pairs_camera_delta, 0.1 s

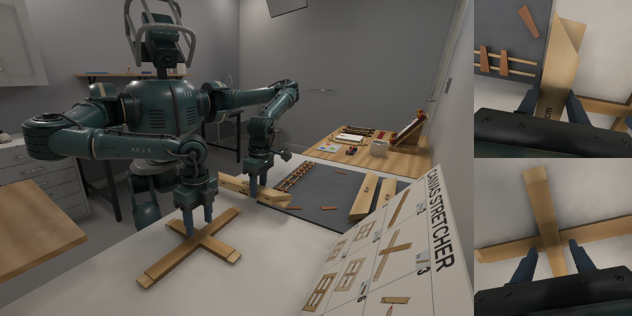R -99 176 586, 1 94 35, 59 -29 76, 56. L 69 106 718, 1 94 35, -61 28 -74, 43. Base. Camera 422, 0 -94 -35

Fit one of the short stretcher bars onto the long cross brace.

R: position x=+0 y=+0 z=+0 | L: position x=-8 y=+27 z=+8 rotation rx=+0.2 ry=-1.5 rz=-0.3 grip=-10 | base forward=+0 left=+0 turn_left=+0.0
